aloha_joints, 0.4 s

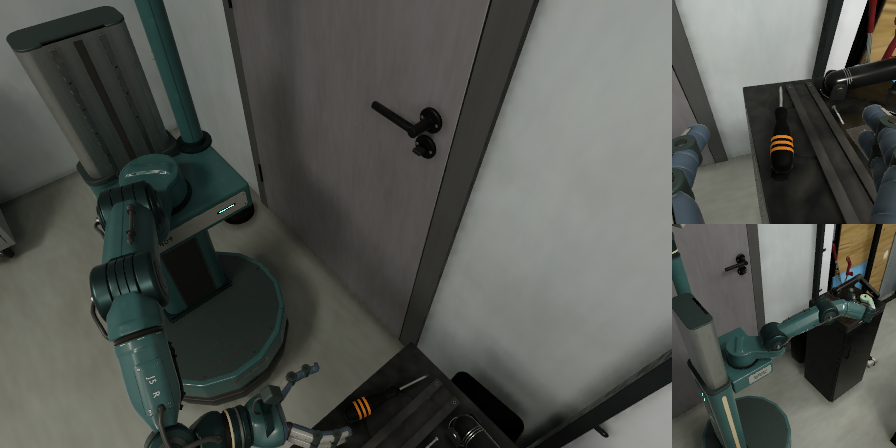R joints 33 -16 64 53 -105 -82 147, 668 -1 911, 28 91 -30, 96 -27 10, 100, tips 0 -58 122, 10 57 123, -10 57 123. Torso joints 565. Camera 839 -127 1594, -49 41 -77, 64 76 0
[0.575, -0.275, 1.125, 0.926, -1.838, -1.431, 2.569, 0.95, 0.000, -0.058, 0.122, 0.010, 0.057, 0.123, -0.010, 0.057, 0.123, 0.565]

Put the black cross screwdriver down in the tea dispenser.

done
